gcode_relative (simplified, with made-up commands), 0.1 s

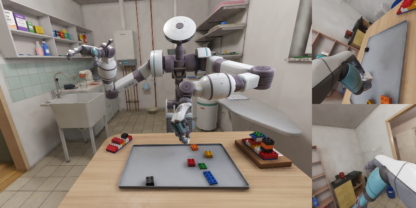R 567 -547 495, 82 20 -54, 45 -80 39, 119, tips 21 -14 152, 30 130 154, 6 130 155. L 726 5 101, 27 33 -91, -83 56 -4, 13, tips 29 -34 153, 23 -78 155, 9 -55 80. Camera 1380 -53 482, -95 -12 -29, -11 99 -5

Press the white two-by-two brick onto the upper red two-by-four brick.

T1 G91 G1 X0.1 Y0.0 Z0.0
T2 G91 G1 X-3.6 Y-18.4 Z2.2 A-0.1 B0.1 C-4.2 S0.1
T2 M100 (thumb) -1.4 0.1 0.0
